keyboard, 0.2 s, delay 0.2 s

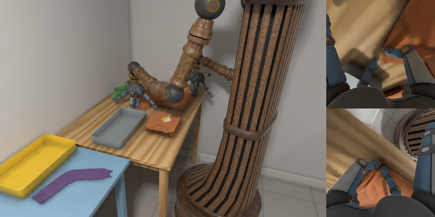R 262 761 1699, 0 100 0, -50 0 -87, 7, tips 0 -13 178, 139 0 164, -1 13 178, -143 0 160. L -176 761 1453, 0 100 1, 27 -1 96, 40, tips 0 30 179, 146 0 157, 0 -30 179, -146 0 157. Base. Camera 1580, 1 47 88, 100 -2 0

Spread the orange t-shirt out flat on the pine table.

L> r8 x27 thumb 0 -3 -1 middle 0 3 -1 ring 1 0 1
